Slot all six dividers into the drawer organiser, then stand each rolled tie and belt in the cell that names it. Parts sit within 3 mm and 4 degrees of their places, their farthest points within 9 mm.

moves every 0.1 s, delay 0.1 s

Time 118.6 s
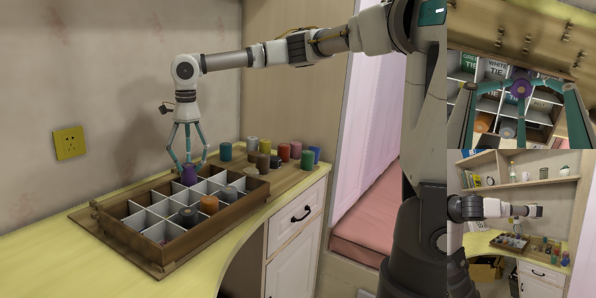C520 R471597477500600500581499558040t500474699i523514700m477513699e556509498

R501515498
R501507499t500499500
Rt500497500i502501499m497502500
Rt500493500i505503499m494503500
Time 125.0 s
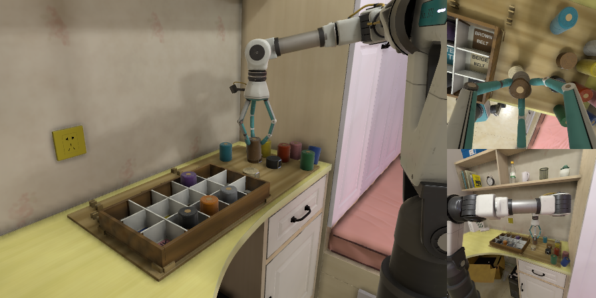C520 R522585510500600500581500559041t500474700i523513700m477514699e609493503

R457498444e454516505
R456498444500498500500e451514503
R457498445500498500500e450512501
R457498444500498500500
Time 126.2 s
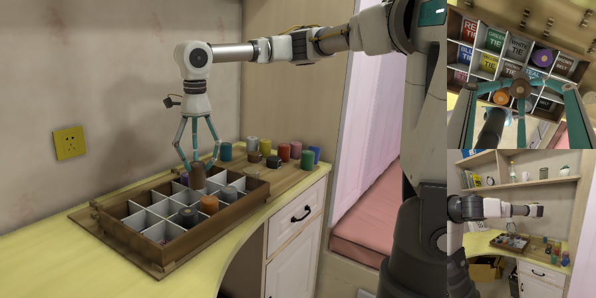C520 R478586455500600500576500564041t500474700i523513700m477514699e555508498

R494538489
R499534497
R501525499
R501515499
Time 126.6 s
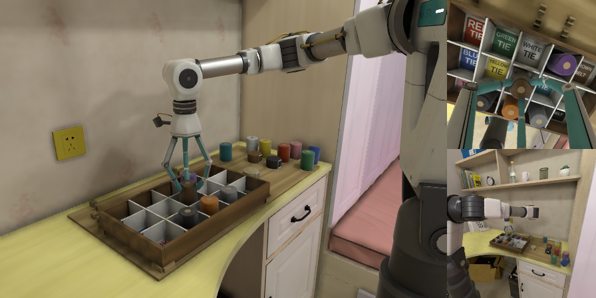C520 R473598449500600500576500565041t500474700i523513700m477514699e549513494

R501507499i500499500m500500501
Rt500497500i503501500m498501501
Rt500493500i506503500m495503500
Rt500493500i506504500m495503500
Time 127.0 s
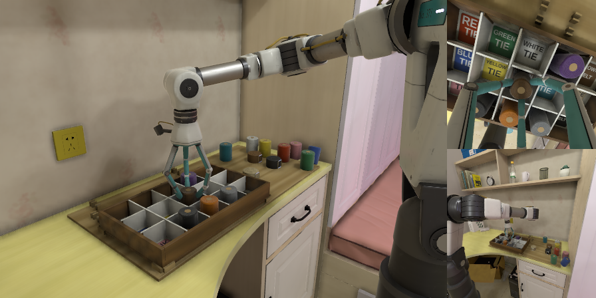C520 R473602450500600500576500565042t500473700i523513700m476514700e549515494

hold
Rt500498500m498501500
hold
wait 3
R501487500
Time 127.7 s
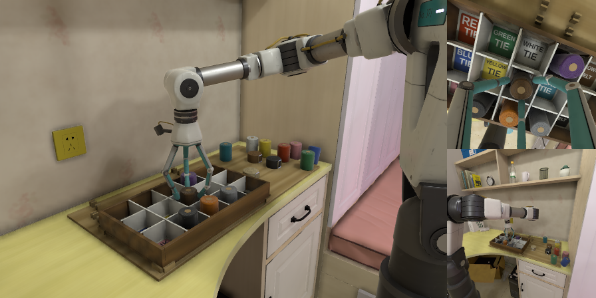C520 R473602450500600500576500565056t500466700i529517700m470517700e549515494

R502476504t500498500i502501500m498501500
R505472519
R510479537500501499500
R514488553t500499500
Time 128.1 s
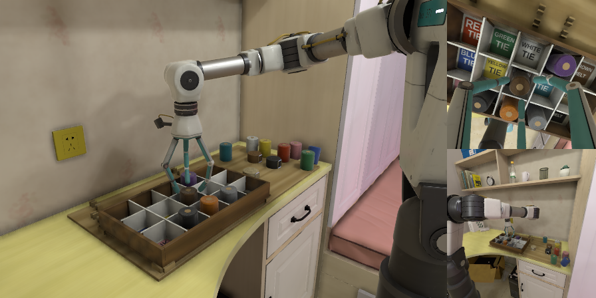C520 R474597451499600500576500565059t500464700i531518700m469518700e551512495

R516495561500502500500
R517499563500502500500
R517500563
R517500564500502500500
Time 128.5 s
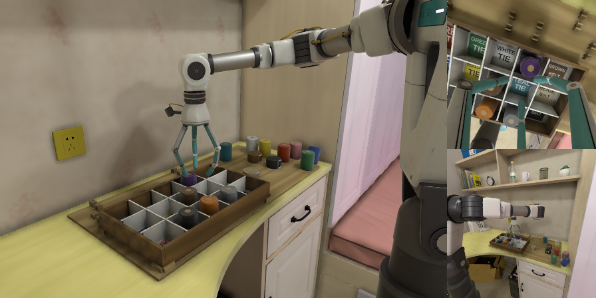C520 R478594471500600500577500563060t500463700i531518700m469518700e562509500

R517500564
R517500564501502500500
R517500564501502500500
R517500563501502500500
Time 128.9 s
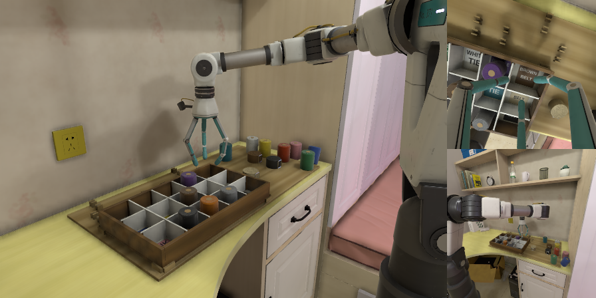C520 R484595493500600499579500562060t500463700i531518700m469518700e572507502

R517500563
R517500564501502500500
R517499564e505496501
R517499563501502501500
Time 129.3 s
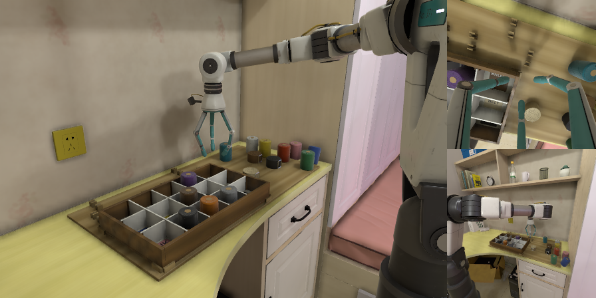C520 R490595515500600500580500560060t500463700i531518700m469518700e577506503

R517499564501502501500
R517500563
R516500562500502500500
R514500554
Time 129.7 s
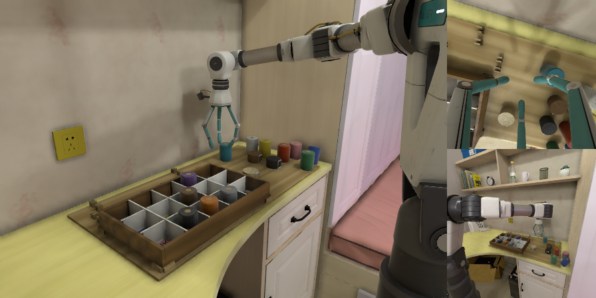C520 R495596538500600500581500558060t500463700i531518700m469518700e577505503

R512499543501502500500
R508498526
R505498512
R502498502
